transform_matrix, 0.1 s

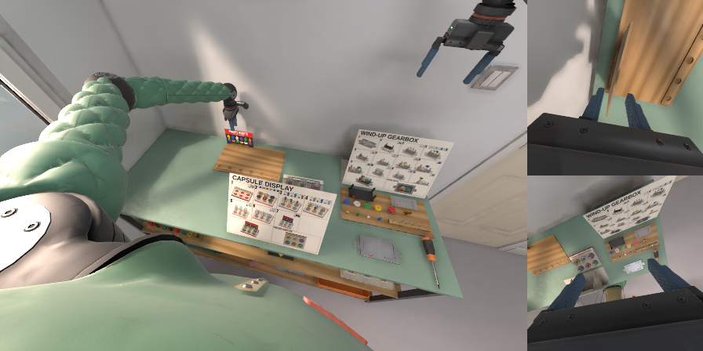R 851 -252 594, 0 0 -100, 0 -100 0, 110. L 895 530 159, 0 0 -100, -99 -15 0, 38. Base. Head 22 52. Camera 138 30 837, 56 23 -79, 37 -93 0
right matrix: 1.000 -0.001 -0.001 0.851 -0.001 -1.000 -0.002 -0.252 -0.001 0.002 -1.000 0.594; gripper: 0.110
left matrix: 0.153 -0.988 -0.001 0.895 -0.988 -0.153 -0.004 0.530 0.004 0.001 -1.000 0.159; gripper: 0.038
base: 0.000 0.000 0.000
head: 0.384 0.906

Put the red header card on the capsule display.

right matrix: 1.000 -0.001 0.000 0.851 -0.001 -1.000 -0.001 -0.252 0.000 0.001 -1.000 0.594
left matrix: 0.136 -0.991 0.005 0.897 -0.991 -0.136 -0.003 0.533 0.004 -0.005 -1.000 0.160
